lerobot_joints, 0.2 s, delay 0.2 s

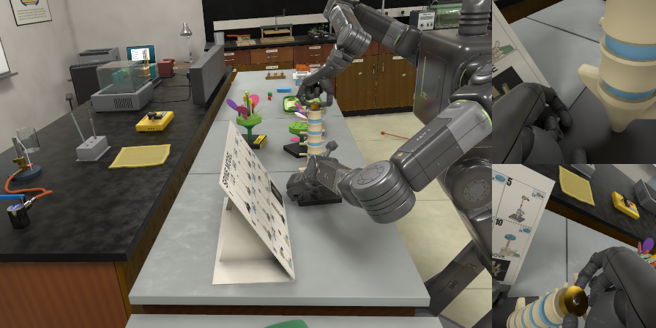R joints 121 34 -105 133 78 -93 120, 359 -119 291, 0 0 -100, 92 -38 0, 16, tips 16 25 107, 18 67 108, 7 44 63, -10 41 57, -22 41 51. L joints 58 28 -93 99 42 -33 66, 387 -70 18, -25 -43 -87, -87 50 0, 16, tips 17 -26 106, 17 -69 108, 6 -43 74, -10 -40 66, -22 -39 59. Torso joints 387. Base. Camera 443 1063 638, 11 -91 -40, -99 -9 -7
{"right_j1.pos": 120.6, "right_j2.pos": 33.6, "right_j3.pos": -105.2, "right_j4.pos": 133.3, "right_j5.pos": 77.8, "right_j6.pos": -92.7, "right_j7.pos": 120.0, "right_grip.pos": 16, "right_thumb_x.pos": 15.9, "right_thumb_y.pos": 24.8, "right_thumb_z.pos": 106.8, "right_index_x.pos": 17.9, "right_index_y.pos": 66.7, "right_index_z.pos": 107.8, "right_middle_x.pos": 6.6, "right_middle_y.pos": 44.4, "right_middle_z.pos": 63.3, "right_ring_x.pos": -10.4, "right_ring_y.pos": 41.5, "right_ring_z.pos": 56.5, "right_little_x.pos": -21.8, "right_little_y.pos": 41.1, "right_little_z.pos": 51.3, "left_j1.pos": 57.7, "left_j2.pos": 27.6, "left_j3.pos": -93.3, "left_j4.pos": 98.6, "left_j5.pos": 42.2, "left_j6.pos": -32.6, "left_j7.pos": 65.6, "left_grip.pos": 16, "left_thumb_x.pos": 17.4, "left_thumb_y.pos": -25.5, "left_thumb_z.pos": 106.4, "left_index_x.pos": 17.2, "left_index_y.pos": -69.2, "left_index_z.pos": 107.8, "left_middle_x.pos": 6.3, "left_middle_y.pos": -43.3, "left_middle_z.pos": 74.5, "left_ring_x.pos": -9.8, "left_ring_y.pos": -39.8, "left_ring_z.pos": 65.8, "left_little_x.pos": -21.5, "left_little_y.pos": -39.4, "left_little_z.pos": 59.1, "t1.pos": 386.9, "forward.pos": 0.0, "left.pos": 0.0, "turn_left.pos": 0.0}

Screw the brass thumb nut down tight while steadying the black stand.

{"right_j1.pos": 121.6, "right_j2.pos": 25.4, "right_j3.pos": -107.2, "right_j4.pos": 126.3, "right_j5.pos": 87.9, "right_j6.pos": -100.1, "right_j7.pos": 139.7, "right_grip.pos": 1, "right_thumb_x.pos": 17.5, "right_thumb_y.pos": 35.5, "right_thumb_z.pos": 102.6, "right_index_x.pos": 19.6, "right_index_y.pos": 55.3, "right_index_z.pos": 102.4, "right_middle_x.pos": 6.6, "right_middle_y.pos": 45.4, "right_middle_z.pos": 62.3, "right_ring_x.pos": -10.3, "right_ring_y.pos": 43.4, "right_ring_z.pos": 55.6, "right_little_x.pos": -21.7, "right_little_y.pos": 42.1, "right_little_z.pos": 50.3, "left_j1.pos": 57.3, "left_j2.pos": 27.5, "left_j3.pos": -93.4, "left_j4.pos": 98.3, "left_j5.pos": 41.9, "left_j6.pos": -32.4, "left_j7.pos": 65.6, "left_grip.pos": 20, "left_thumb_x.pos": 15.4, "left_thumb_y.pos": -21.5, "left_thumb_z.pos": 107.4, "left_index_x.pos": 16.2, "left_index_y.pos": -68.4, "left_index_z.pos": 108.9, "left_middle_x.pos": 6.3, "left_middle_y.pos": -43.4, "left_middle_z.pos": 74.6, "left_ring_x.pos": -9.9, "left_ring_y.pos": -40.0, "left_ring_z.pos": 65.8, "left_little_x.pos": -21.5, "left_little_y.pos": -39.4, "left_little_z.pos": 59.8, "t1.pos": 387.9, "forward.pos": 0.0, "left.pos": 0.0, "turn_left.pos": 0.0}
